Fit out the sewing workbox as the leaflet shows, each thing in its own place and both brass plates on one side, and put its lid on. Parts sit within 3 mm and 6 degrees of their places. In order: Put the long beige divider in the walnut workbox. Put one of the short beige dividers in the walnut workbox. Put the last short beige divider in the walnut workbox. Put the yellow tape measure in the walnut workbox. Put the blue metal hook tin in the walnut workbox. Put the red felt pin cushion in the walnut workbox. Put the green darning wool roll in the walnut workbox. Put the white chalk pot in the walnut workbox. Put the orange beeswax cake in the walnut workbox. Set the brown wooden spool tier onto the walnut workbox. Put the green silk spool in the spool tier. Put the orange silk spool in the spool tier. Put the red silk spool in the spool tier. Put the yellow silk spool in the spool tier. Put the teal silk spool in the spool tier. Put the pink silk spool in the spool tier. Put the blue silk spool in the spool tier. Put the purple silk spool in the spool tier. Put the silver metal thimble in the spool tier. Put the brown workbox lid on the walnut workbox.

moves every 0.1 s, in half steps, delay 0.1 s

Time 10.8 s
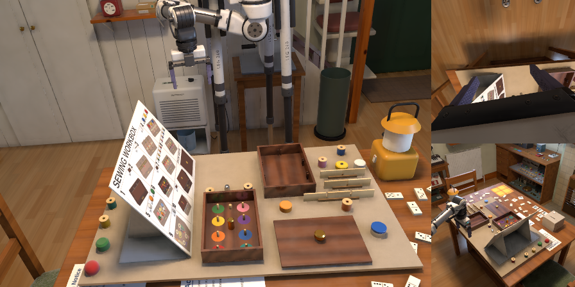C534 R465636539500600500599500513110e442589625

hold
B504502498
B513508494
B525517487
B537525481
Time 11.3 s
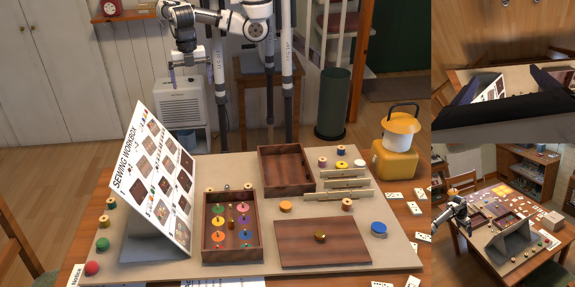C534 R465635537500600500599500512110e443589624

B546530477
B551533475
B552533474
B550531475
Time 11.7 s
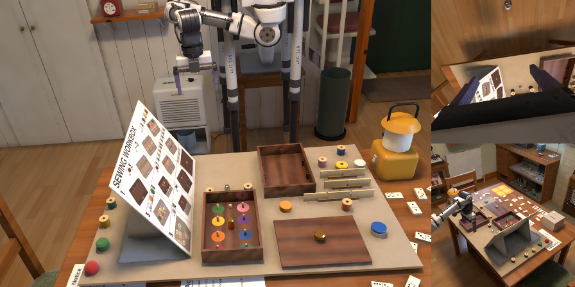C534 R471636524500600500600500505110e453589613

B543527478
B533521483
B520514489
hold
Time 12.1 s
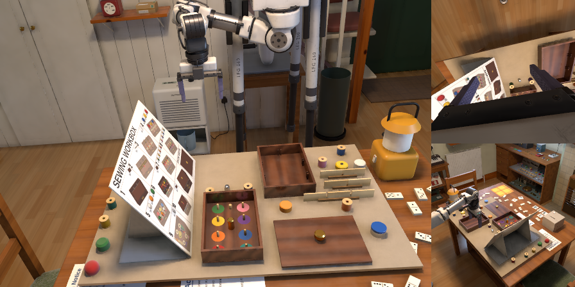C534 R475636512500600500600500500110e463589601

hold
hold
hold
hold
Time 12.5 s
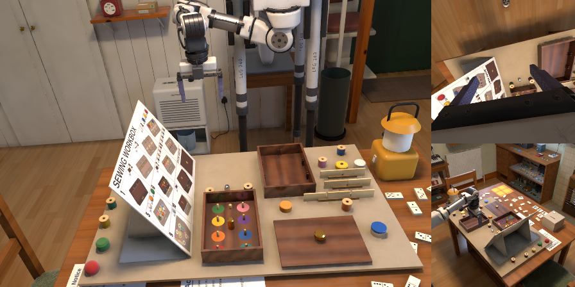C534 R475636511500600500600500499110e464589600

hold
hold
R514506490500498500460
R531516479500496500460
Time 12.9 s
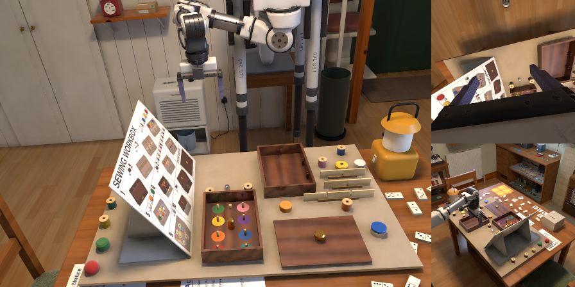C534 R475636511500600500600500499110e464589600

R551528463500486500460
R567534452500474500500e490512438
R582540444500462500460e492510424
R584542442500456500460e494514416
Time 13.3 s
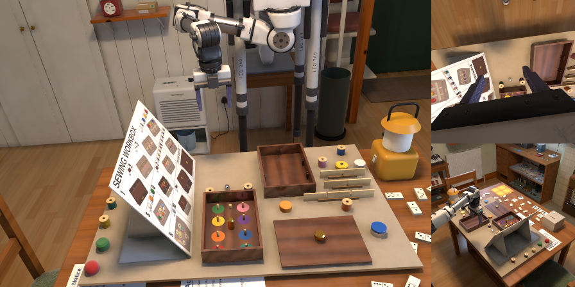C534 R486642503500600500599500512074e462591591

R586542442500454500460e498518410
R586542442498452500460e502524408
R586544440498452500469e509524406
R584542440500452500500e515526402
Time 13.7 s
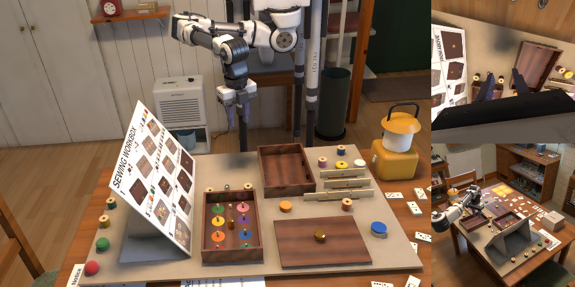C534 R504651491499600500589500545031e462595572

R586542440500452498500e521526403
R586542440498452498500e529524403
R584544442498452500500e535524405
R584544442500452500500e541528405
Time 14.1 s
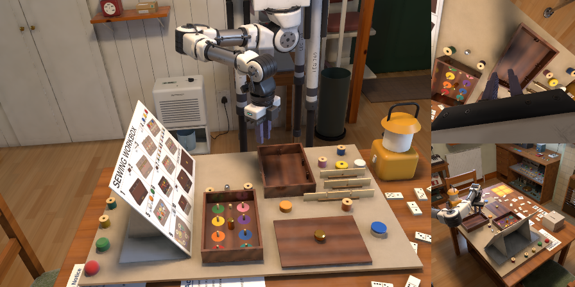C534 R522660478500600500569500573022e466600552

R586542440500452500500e547528407
R586542442498452500500e552526411
R584542442498452500500e556526417
R584544442498454500500e560528422
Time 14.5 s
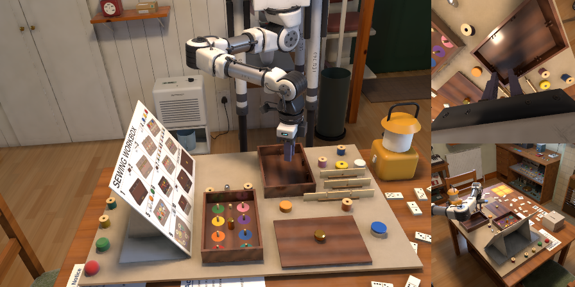C534 R537668467500600501543500590022e476605532

R584546442498454498500e566526426
R582546442498456498500
R573544448500466500500
R565538456498478500500
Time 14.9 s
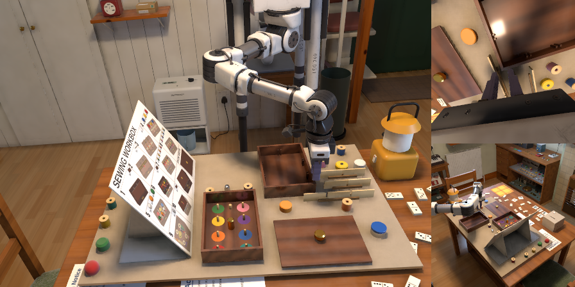C534 R557678454500600500508500600022e489611517

R547530467498488500500
R529522479
R512512490
hold
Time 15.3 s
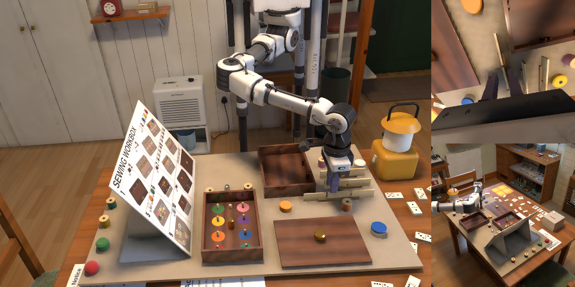C534 R566684448500600500500500600022e500616509

hold
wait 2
R504508500
R508518502
R508530502500502500500
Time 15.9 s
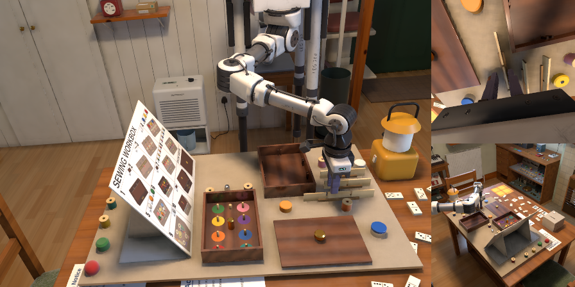C534 R566685448500600500500500600022e500616508

R506532502
R504528502
R502520502
R500510500
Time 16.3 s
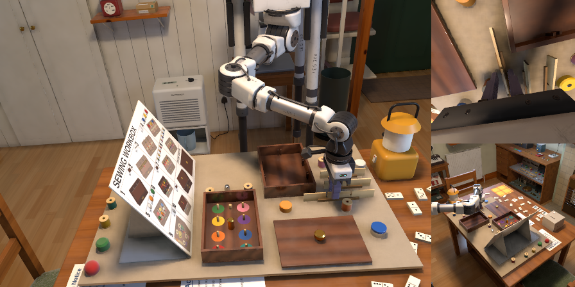C534 R567691448500600500501500600022e501620508

R500504500
hold
R500500500500500500478
hold
hold
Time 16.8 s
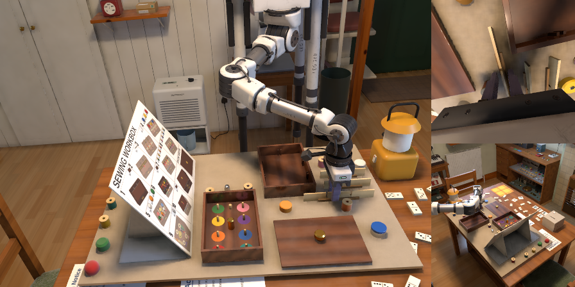C534 R567692448500600500501500600022e501621508

hold
hold
hold
hold
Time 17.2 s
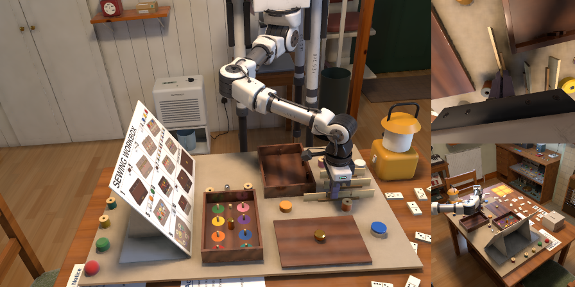C534 R567692448500600500501500600003e501621508

hold
R500484500
R500464502500502500500
R494446508500518500500e488466506
R488440516500536500500
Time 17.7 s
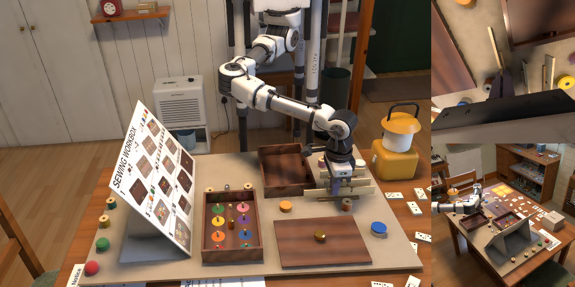C534 R567688448500600500503500600003e501619508

R475444527502552500500
R467454539502560500500
R461472549500564500500e451480539
R457484553500566500500e451480543
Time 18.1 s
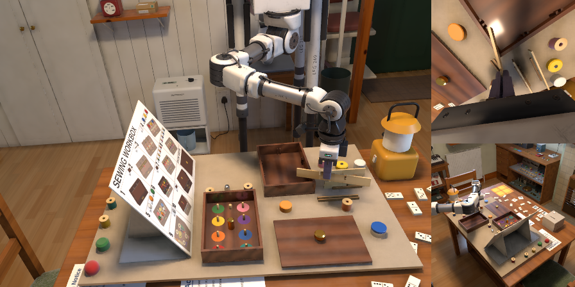C534 R562677455500600500540500592003e495613512

R457492555502566500500
R456498557502566500500
R455498555500566500500
R455500555500568500500e453492555
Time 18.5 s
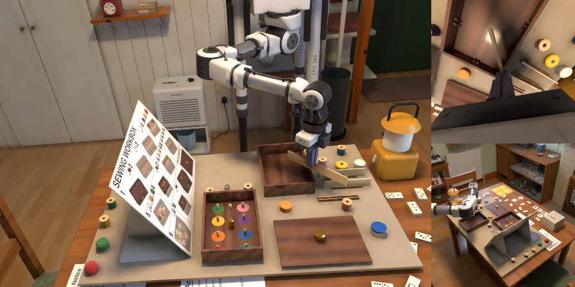C534 R553675466500600500578501563003e484610522

R457502555502568498500e457490555
R457504555502566498500
R457508555502560500500
R459512553502550500500
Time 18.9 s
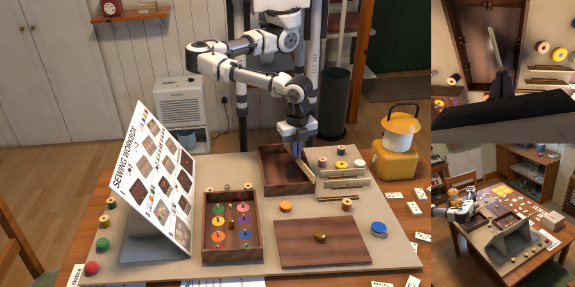C534 R545676476500600500597500525003e475609533

R469514539500532500500
R479516525500514500500
R490510512
hold
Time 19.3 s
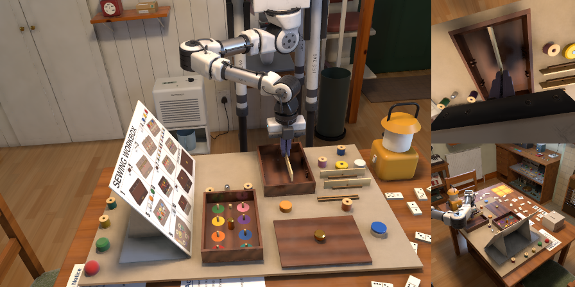C534 R537679485500600500600500500003e469610543

hold
hold
R500500500
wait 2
R496506502
R492512502
R492516502
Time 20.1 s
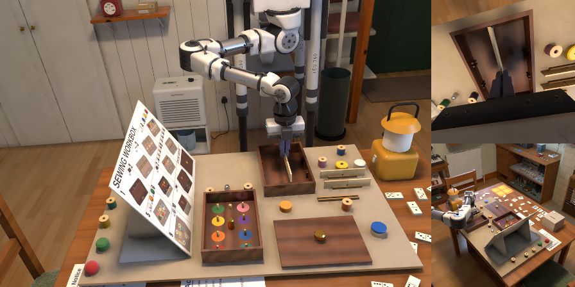C534 R537680486500600500600500500003e469611544

R496514500
R500508500
R500506500
hold
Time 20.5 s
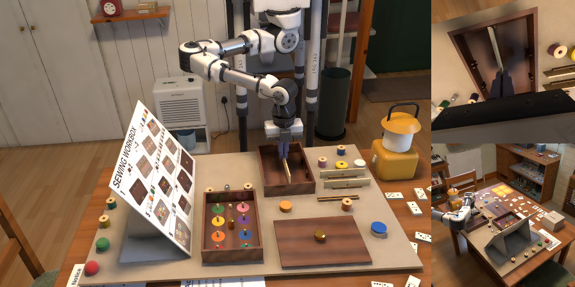C534 R536682486500600499600500500003e468612545

hold
R500502502506500500500
R500500504
R500502506506500500500
hold
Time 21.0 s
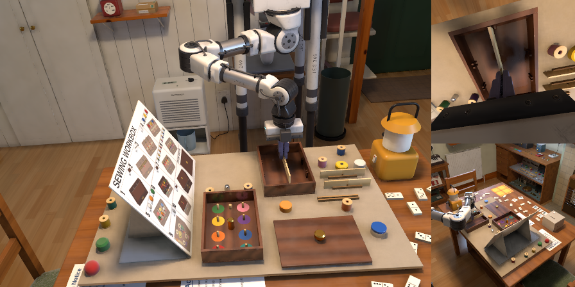C534 R536681486500600500600500501003e468612544

R500504502
R500506502
hold
hold
hold
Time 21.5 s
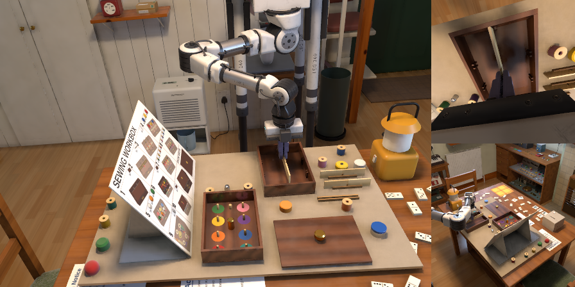C534 R536682486500600500600500501003e468612545

R500502502508502500500
R502500504510502502500
hold
R500504504
hold
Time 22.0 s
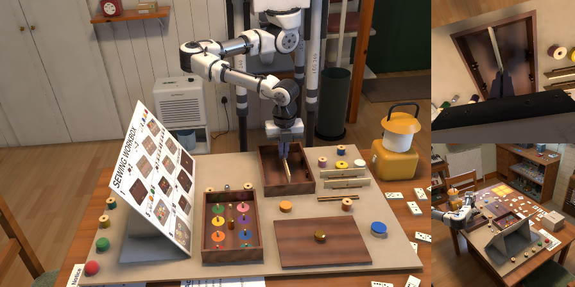C534 R536681486499600503600501500003e469612543

R500506502
R500506502
hold
hold
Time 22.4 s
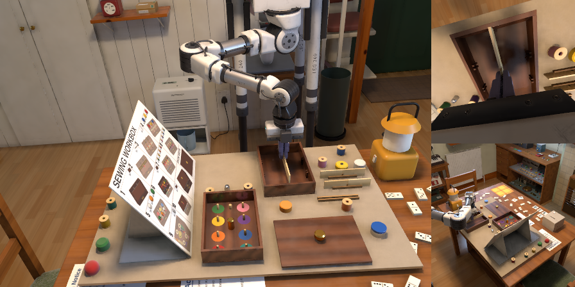C534 R536682487499600503600501500003e469612543

R500502504508500498500
R500500504510500498500
Re504494492
hold
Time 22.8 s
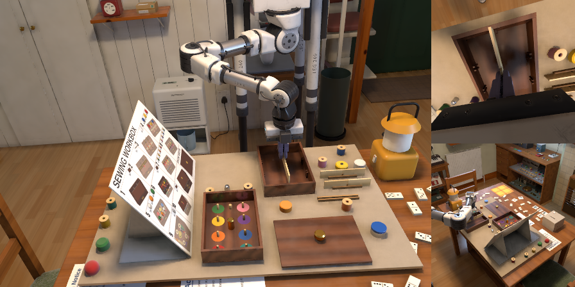C534 R536682487500600507600500500003e469612543

R500502500
R500504500
hold
hold
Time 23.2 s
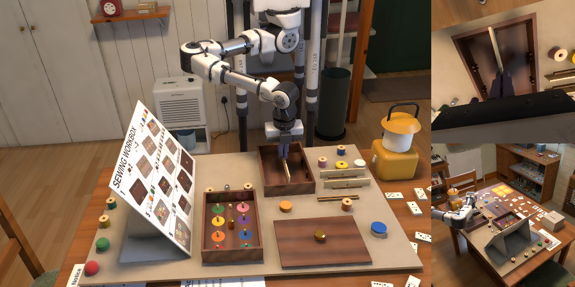C534 R536682487500600507600500500003e469612542

hold
R500506500498500500500
R500512498
R500516500498500500500
R500514500
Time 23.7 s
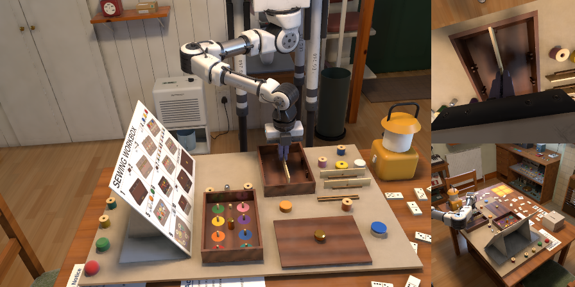C534 R536684487500600506600500500003e469612542

R500508500
hold
R500500500
hold
R500502500
R500506500
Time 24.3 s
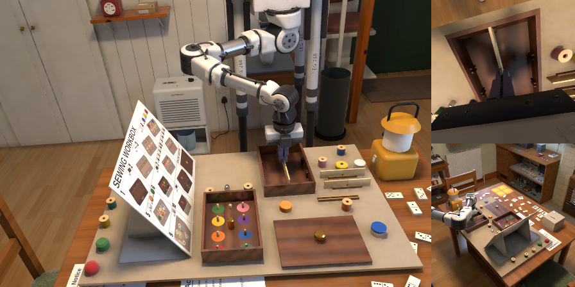C534 R536685487500600506600500500003e469614542

R500510500
R500510500498500500500
R500510500
R500512500
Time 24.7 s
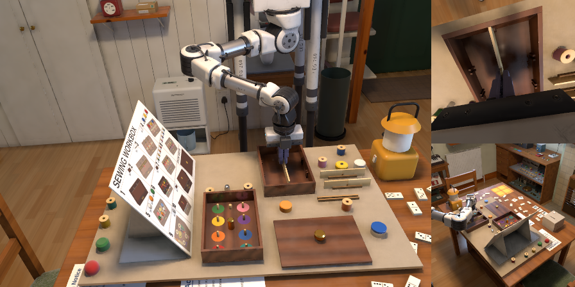C534 R536687487500600505600500500003e469615542

R500512500
R500512500
R500512500
R500510500
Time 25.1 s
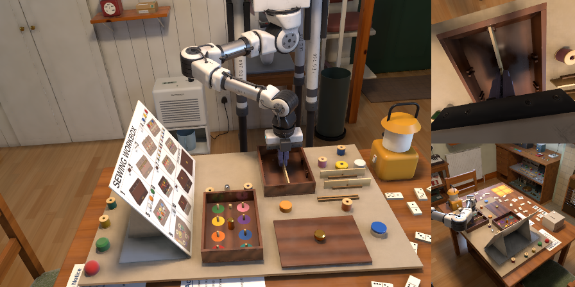C534 R536690487500600505600500500003e469616543

R500506500
hold
hold
R500500500498500500514
R500500500498502500511
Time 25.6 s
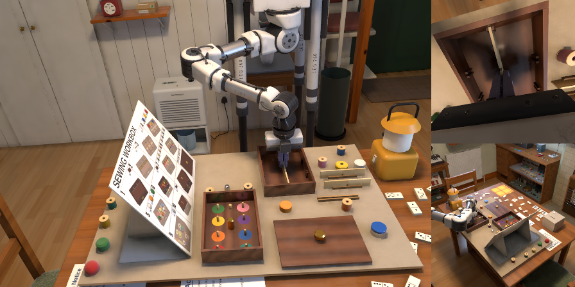C534 R536691487500600505600500500003e469617542

hold
R500502500500500500500
hold
hold
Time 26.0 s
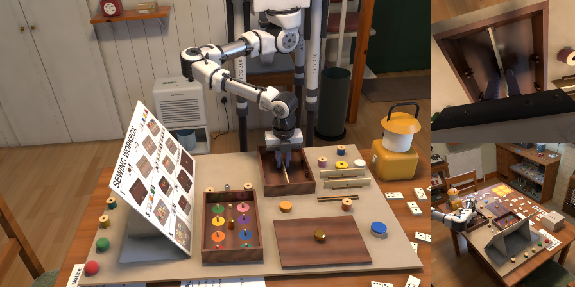C534 R536691487500600505600500500014e469617543

hold
hold
R500484500
R500466500e498478500
R502454498
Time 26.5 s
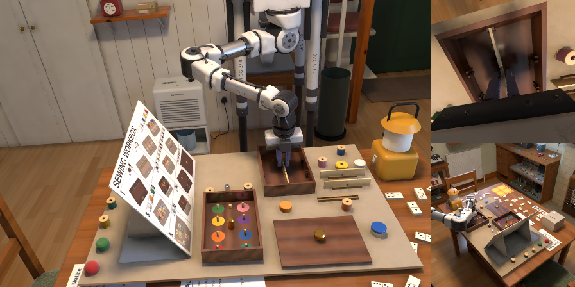C534 R536689487500600505600500500014e469616543

R508454494500496500508
R524464485500480500500
R541478473500462500500
R549488467498446500500e533490447
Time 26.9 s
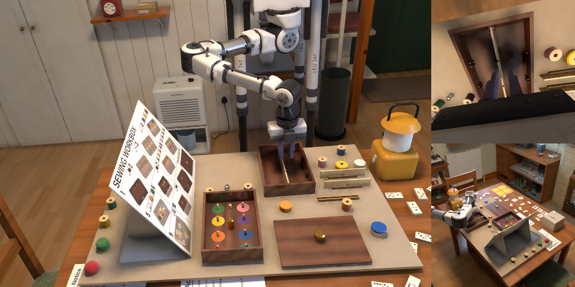C534 R539680485500600504600500509022e470612541

R549496465498438500500e533494447
R549498465498436498500e535500451
R551498465498436498500e537502451
R549502467498436500500e535508455
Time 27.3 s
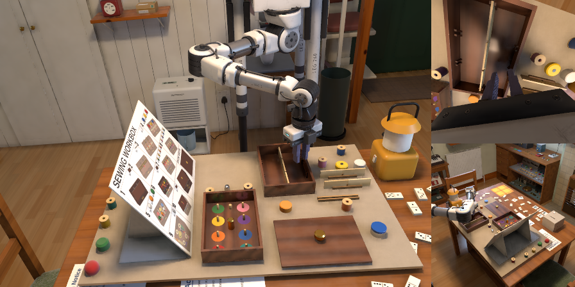C534 R550680478499600503586500551022e477610530

R549498465498434498500e539502455
R549502467498434498500e541504457
R551504467498434498500e541506459
R551500465498436498500e541504461
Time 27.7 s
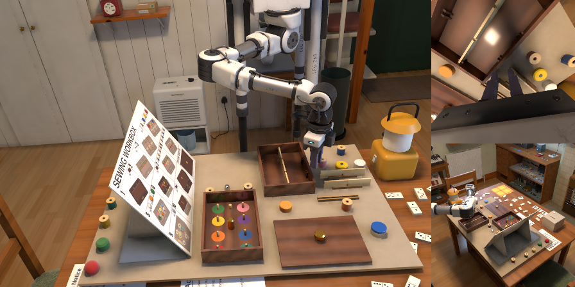C534 R559680471499600502558499581022e485612520

R549504467498436498500e539506465
R549512469498440498500e541514465
R547514467498446498500e541510469
R537516475498464498500
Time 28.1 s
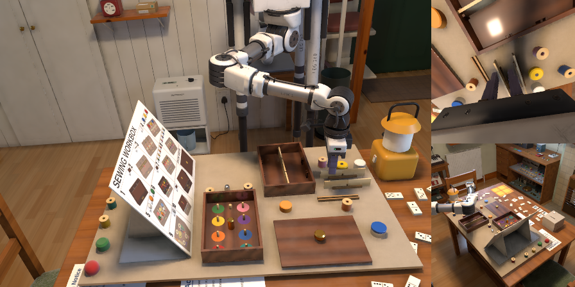C534 R571681464500600501512500599022e494613513

R524518485
R512510492500498500500
hold
hold
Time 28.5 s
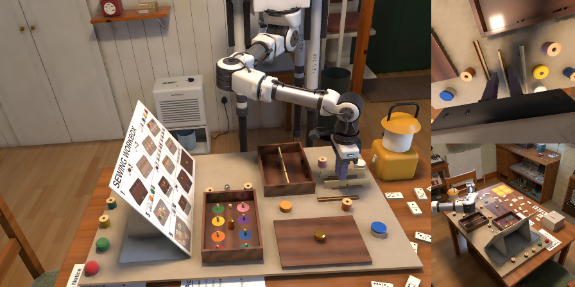C534 R575684461500600500500500600022e499615509

hold
hold
R504510500
R508522500
R508534500
